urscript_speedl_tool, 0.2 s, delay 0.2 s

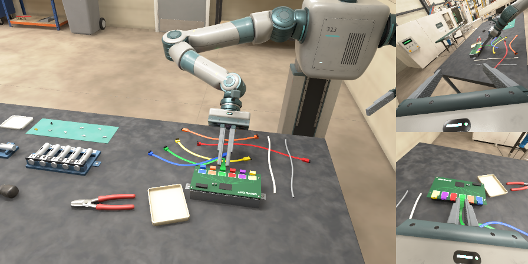R 95 599 733, -13 63 -77, -99 0 17, 13. L 582 446 782, -82 28 -50, -42 30 86, 128. Camera 656, 2 56 83, 100 -3 0

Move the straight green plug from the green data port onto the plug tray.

speedl(in_tool([-0.015, 0.002, -0.018, 0.00, 0.00, 0.00]), a=5) # right
rq_move(255) # right
speedl(in_tool([-0.001, -0.002, 0.000, 0.00, 0.00, 0.00]), a=5) # left
rq_move(0) # left
